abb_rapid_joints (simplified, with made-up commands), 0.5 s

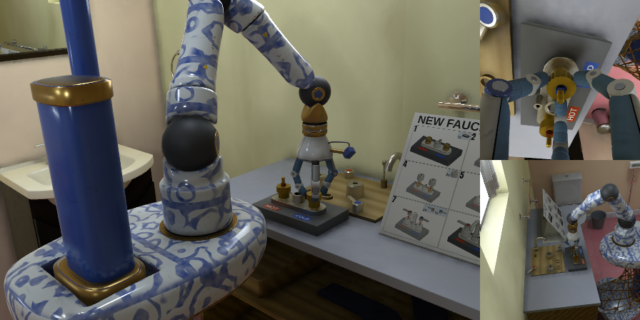R joints -40 31 -51 127 39 41 160, 410 -21 81, -2 1 -100, -95 32 2, 36, tips 0 -24 146, 23 14 146, -23 14 146. Torso joints 587. Base. Camera -497 -747 539, 64 70 -30, 72 -69 -7
MoveAbsJ [-40.0,30.8,-51.3,127.2,38.7,40.6,159.7], v10, fine, tool0;
g_MoveTo 36.3;
Set_thumb [0.0,-24.5,146.3];
Set_index [23.2,14.0,146.4];
Set_middle [-22.8,14.3,146.2];
Set_torso [587.3];
Set_base [0.0,0.0,0.0];

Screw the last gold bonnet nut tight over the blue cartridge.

MoveAbsJ [-29.6,24.5,-38.0,127.6,26.3,36.4,117.5], v150, fine, tool0;
g_MoveTo 45.7;
Set_thumb [0.0,-30.7,146.3];
Set_index [26.9,15.7,146.4];
Set_middle [-25.7,15.7,146.2];
